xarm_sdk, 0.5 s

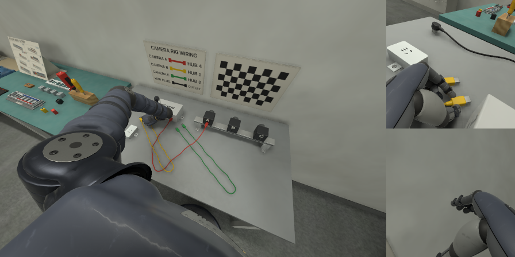R 499 -329 455, 76 47 -45, 64 -66 39, 96, tips 15 -12 123, 21 106 124, 4 106 125, -13 107 122, -28 104 102. L 434 653 15, 32 66 -68, 90 -44 0, 4, tips 15 -32 124, 16 -58 125, 7 -44 72, -10 -40 64, -22 -39 58. Base. Head 34 53. Camera 111 42 694, 50 34 -80, 56 -83 0
right.set_servo_cartesian([498.9, -328.9, 455.4, 139.0, -53.3, 79.3])
right.set_gripper_position(850)
right.move_thumb(14.9, -12.0, 123.1)
right.move_index(21.1, 105.6, 124.2)
right.move_middle(3.9, 106.3, 125.3)
right.move_ring(-12.5, 106.7, 121.6)
right.move_little(-28.1, 104.4, 102.2)
left.set_servo_cartesian([434.2, 652.9, 15.4, -179.7, -47.2, 63.6])
left.set_gripper_position(38)
left.move_thumb(15.0, -31.6, 124.0)
left.move_index(16.0, -57.7, 125.0)
left.move_middle(6.5, -44.1, 72.4)
left.move_ring(-9.8, -40.2, 64.1)
left.move_little(-21.6, -39.5, 58.3)
base.move(0.0, 0.0, 0.0)
head.move(34.3, 53.1)

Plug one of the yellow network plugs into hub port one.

right.set_servo_cartesian([498.6, -329.0, 455.6, 139.0, -53.3, 79.4])
left.set_gripper_position(0)
left.move_thumb(17.0, -47.8, 119.3)
left.move_index(18.6, -41.9, 119.1)
left.move_middle(6.6, -44.2, 66.7)
left.move_ring(-9.7, -40.1, 58.8)
left.move_little(-20.8, -39.9, 53.9)
head.move(34.2, 53.1)
